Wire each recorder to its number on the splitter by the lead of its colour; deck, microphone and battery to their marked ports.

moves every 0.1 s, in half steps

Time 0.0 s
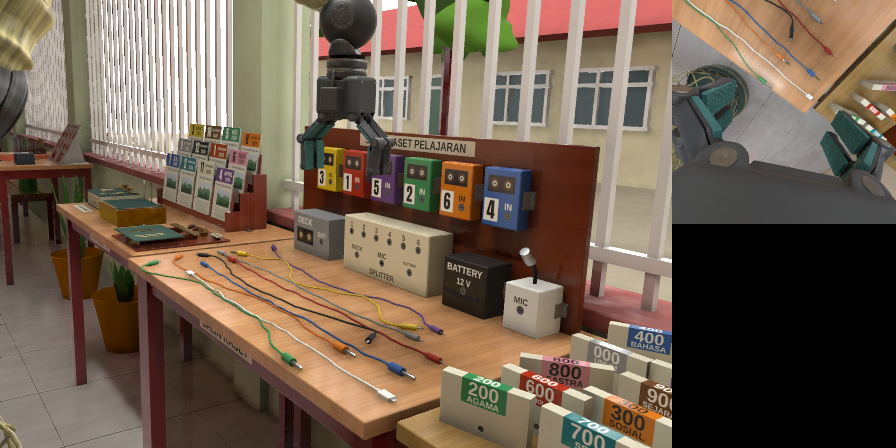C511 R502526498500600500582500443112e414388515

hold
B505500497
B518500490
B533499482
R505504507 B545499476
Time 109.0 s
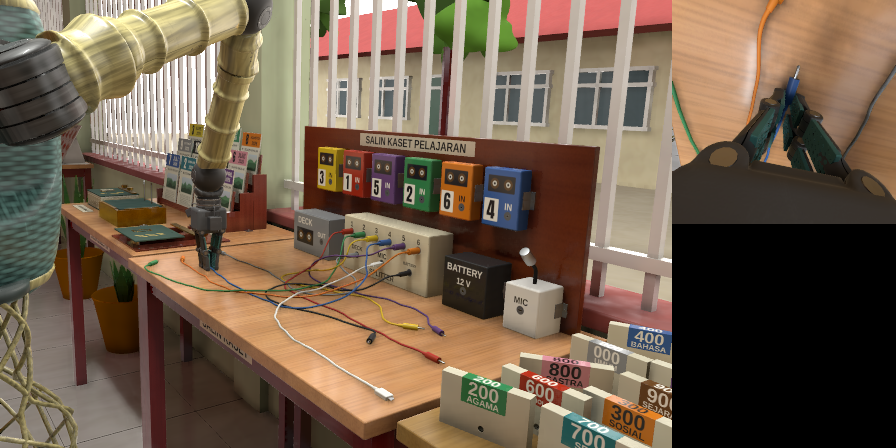C511 R417604647500600500583500555010e450452580

R502470498500502500500e508482487
R513446492500510500500e514462473
R529430481500518500500e518444461
R553434463500522500500e530442449
R573450448498524500500e539450441
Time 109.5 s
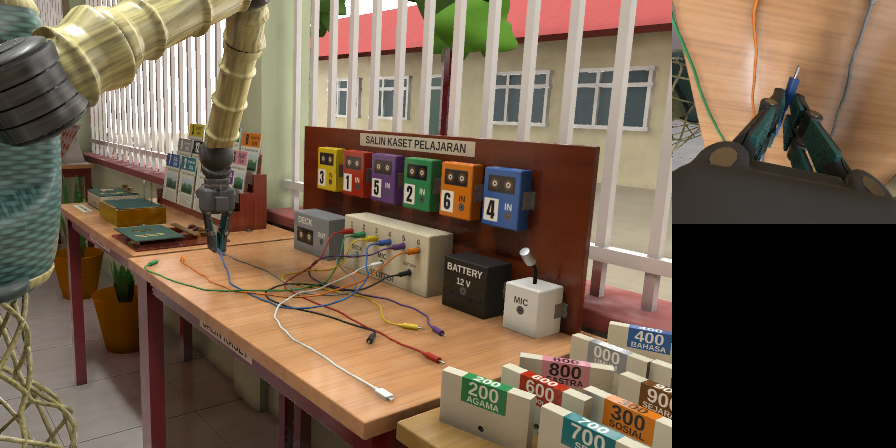C511 R426589641500600500590500543010e454440572

R584464442498524500500e545458438
R586472440498524500500e543464441
R585474438498524498500e541466439
R585472438498524498500
R585474438498524500500
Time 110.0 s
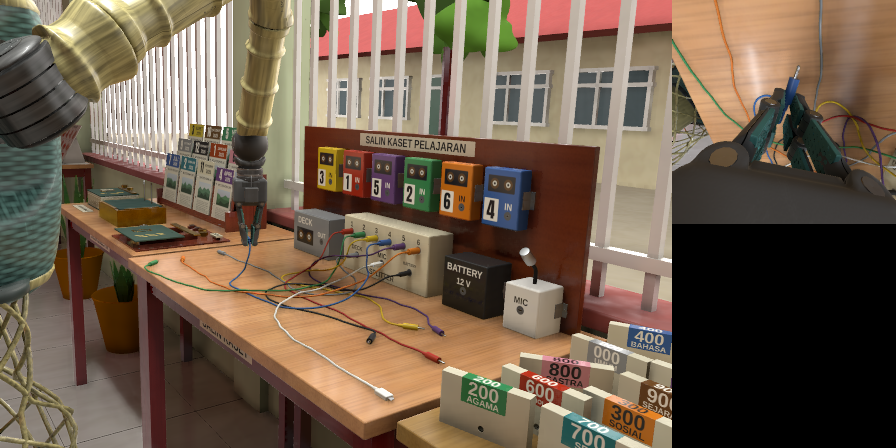C511 R449581625500600500598500521010e466430554

R586474440498522500500
R588474440498524498500
R586472440500524498500e535476430
R584472440500524500500
R587474438498524500500
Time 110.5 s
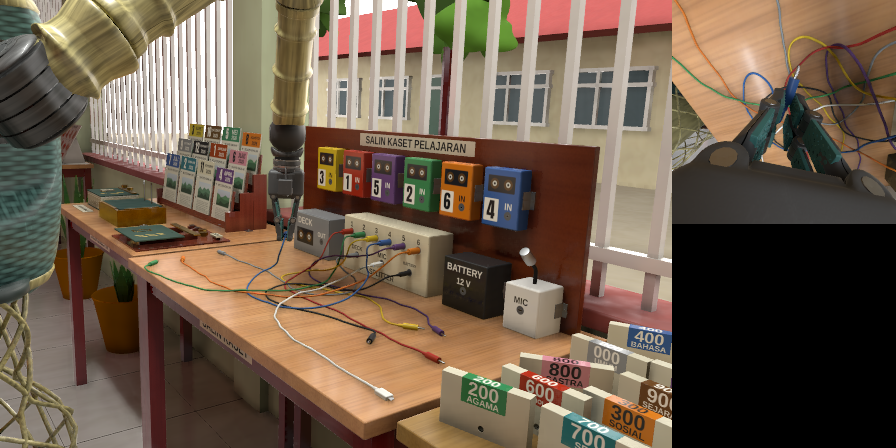C511 R473574608500600500600500499010e476423535

R587474438498524500500
R586472440498524498500e529486429
R586472440498522498500
R585474438498522498500
R586474440500524500500
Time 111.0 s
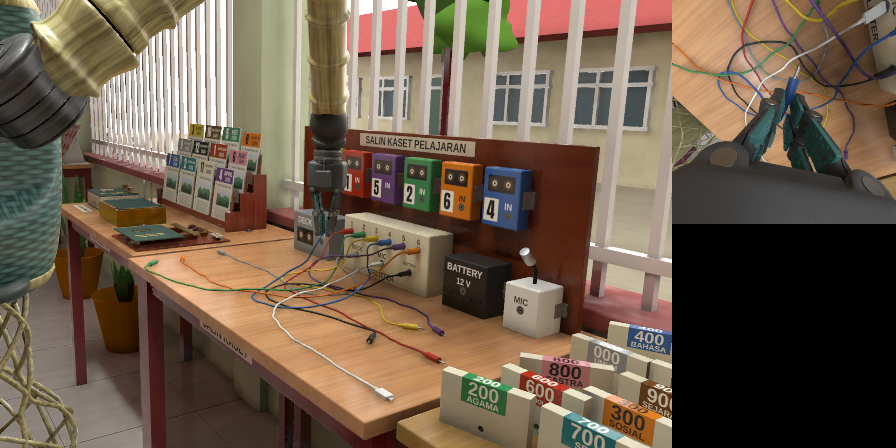C511 R497567591500600499597500477010e484419515

R586472440500524500500
R586472440498524498500e518496432
R588472440498524498500
R588474440498524500500
R586474440498524500500
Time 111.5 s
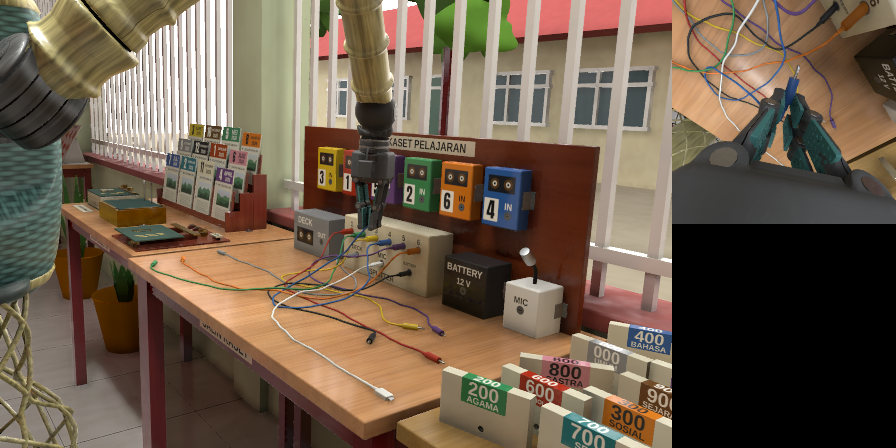C511 R521559574498600498589501455010e489419496

R586472440498524498500e511502444
R586472440498524498500
R585474438500524500500
R587472438500524500500
R586472440498524498500e508508458
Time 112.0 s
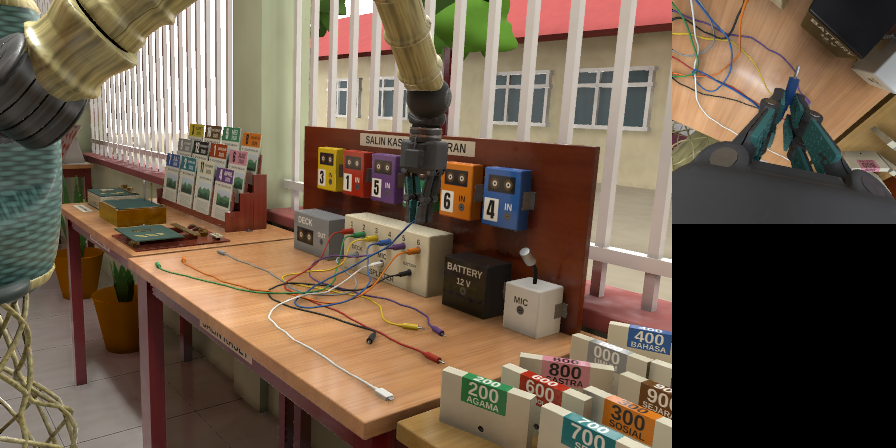C511 R544552558498600499577501436010e493420481

R588472444498524498500
R592478451498524498500
R594486465498526500500
R585504497500524500500
R571516525500518498500e529542540
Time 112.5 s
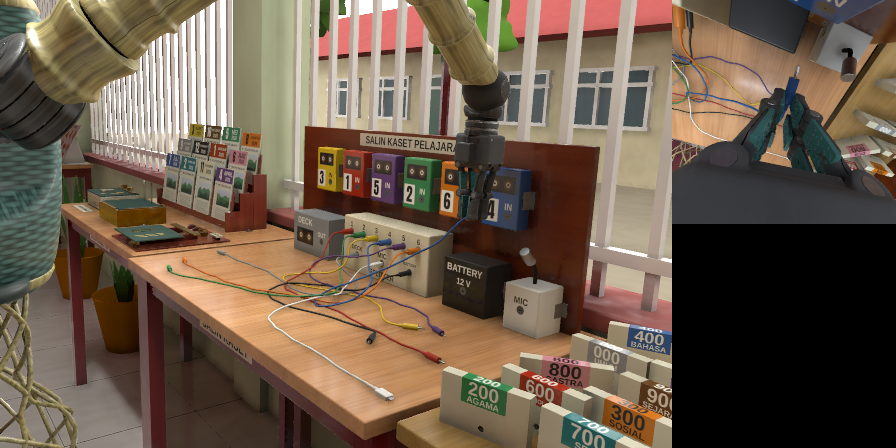C511 R568549550497600499561501421010e497427478

R549514531498510498500
R530506524500504498500
R512498510502502498500
R501496504
hold
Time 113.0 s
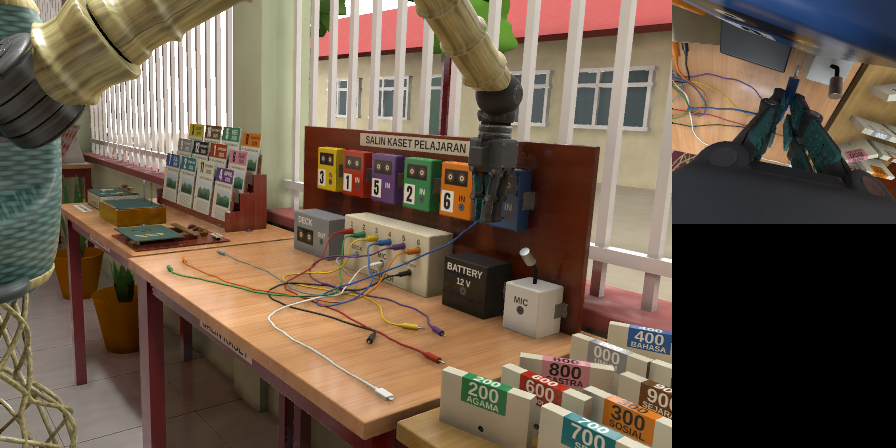C511 R574550554497600498558500418010e500432483

hold
hold
hold
R496498501
R496498501
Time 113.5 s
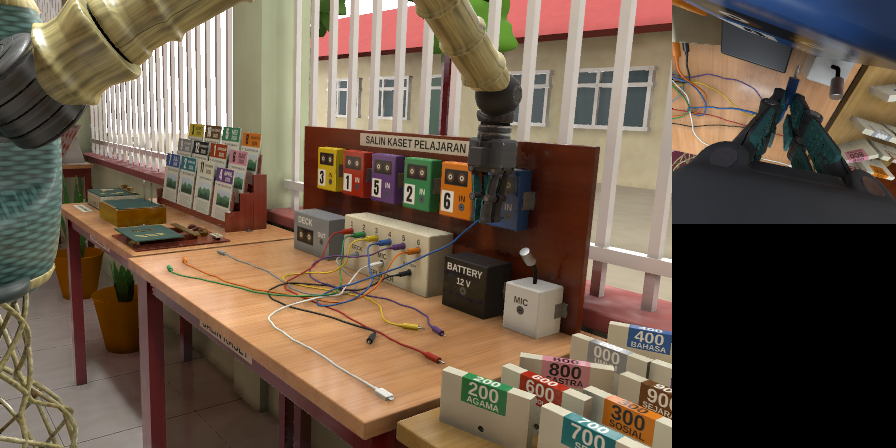C511 R574550554497600498558500418010e500432484

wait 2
R498498500
R503498504500500498500
R510500511501500496500
R512500514503500495500
R512500510
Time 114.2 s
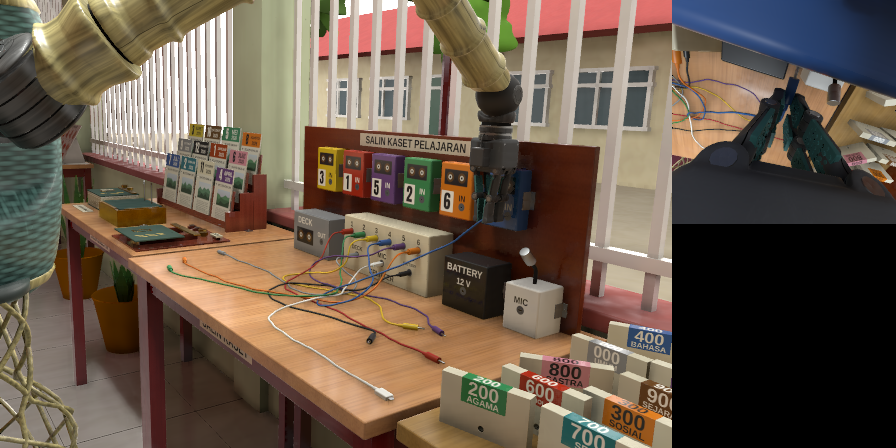C511 R576550556500600500558500418010e501432485

R511498508
R509498509
R512498510
R514500510
R514500510500500500500
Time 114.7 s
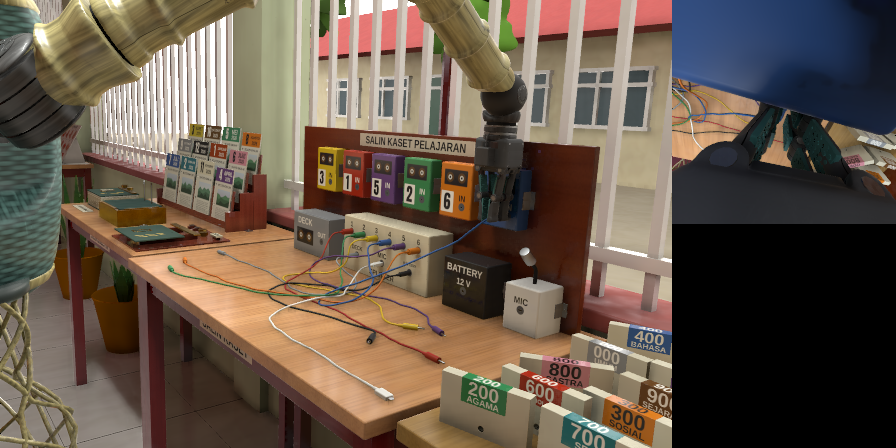C511 R579550558499600499558500418010e502434487

R516500512
R518500513
R518500513
R511500508502500498500
R500500500502500498500
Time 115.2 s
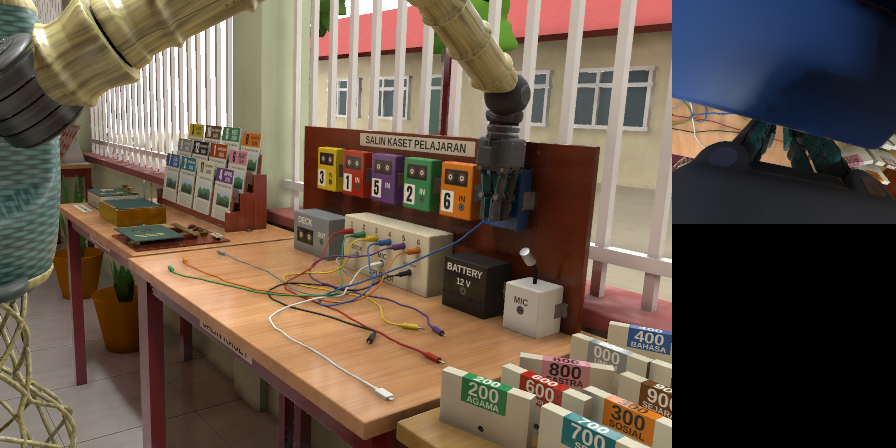C511 R580550558498600499558500419010e502436489

R493500495
R493500495500500500500
hold
hold
R496496501500500500500
hold
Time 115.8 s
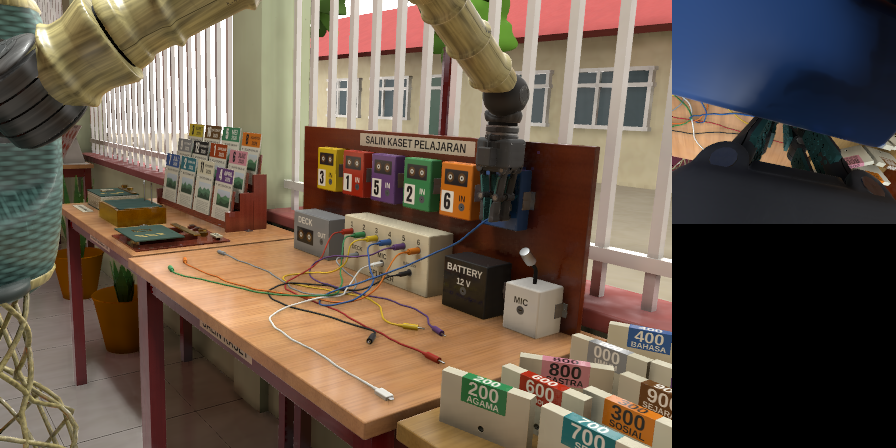C511 R579550558499600499558500418010e502435488

hold
hold
R498498500
hold
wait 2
R498498498500500500515
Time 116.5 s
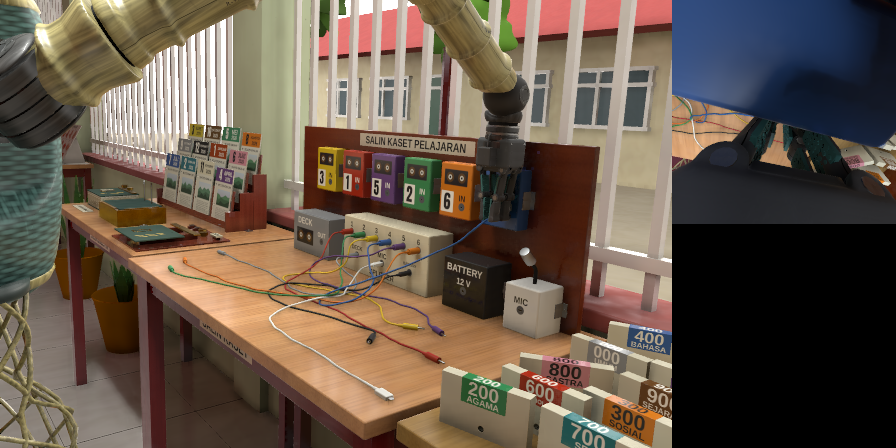C511 R579550558499600499558500418010e502435488

hold
R498498500
hold
R496496501
R491486495
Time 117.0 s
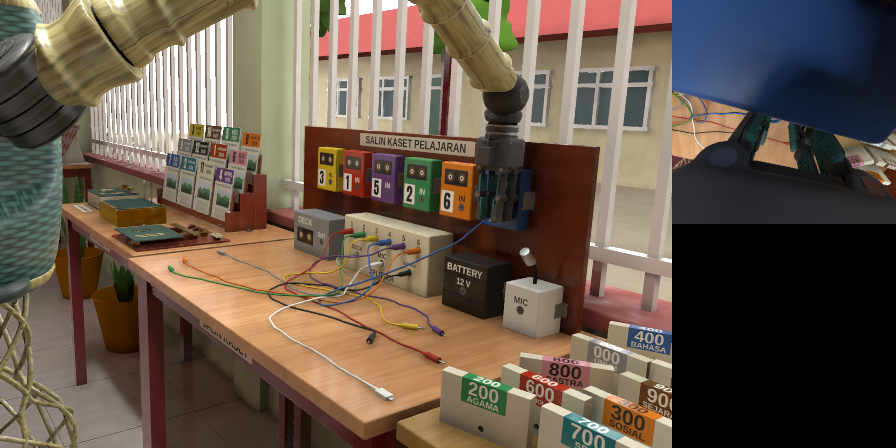C511 R579550558498600499558500418025e502435488

R482472487500504500500
R461462472500518500500
R441464459500534500535
R431490446498546500500
R434524440498552500500e468454477
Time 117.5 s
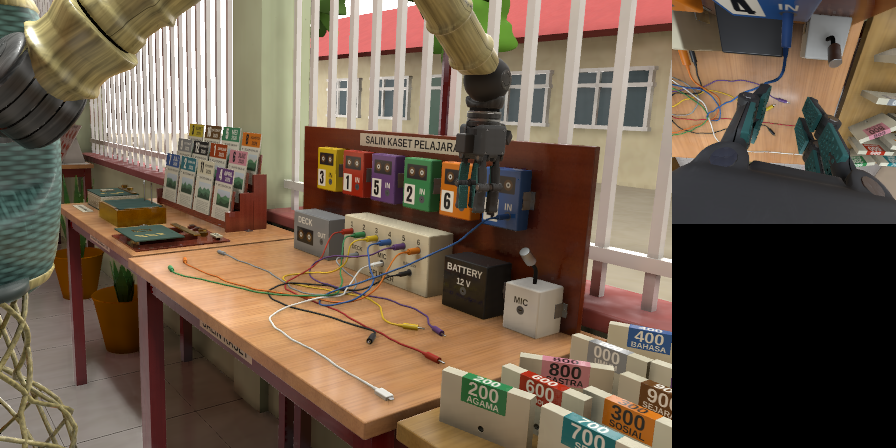C511 R566545548499600500533500406056e494422481

R446556438500554500500e480474487
R456576438500554500500e490488502
R458584438498552500500e498498512
R458582440498552500500e501502518
R456582438500552500500e503506522
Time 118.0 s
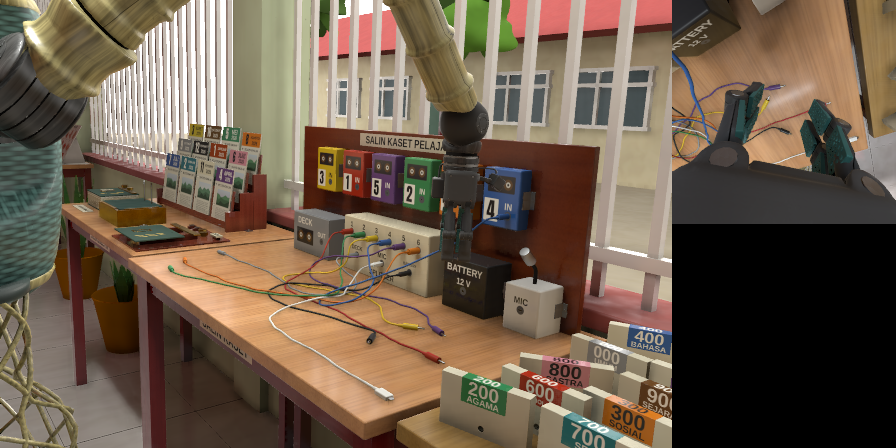C511 R554566531500600500483500401060e491418481

R456580440500552500500e506508525
R458580438498552500500e508514527
R458580440498550500500
R459574444500546500500
R459562448500542500500
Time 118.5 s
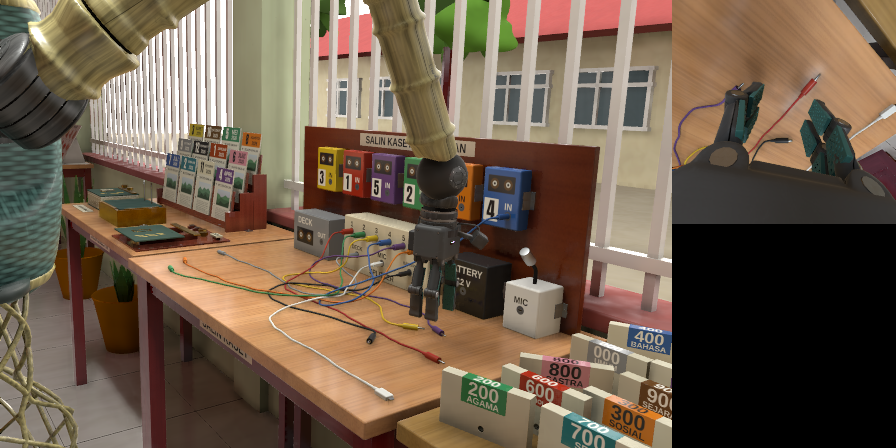C511 R543588514500600500440500420060e494423488

R470540462498530500500
R480524477498518500500
R491510491
R496502499500502500500
hold
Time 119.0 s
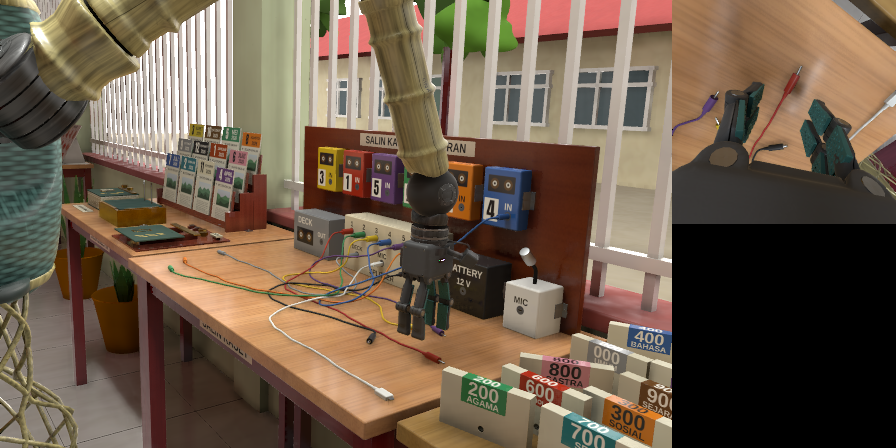C511 R540592510500600500431500428060e495425490

hold
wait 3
R500498502
hold
hold
R498500500500500498463
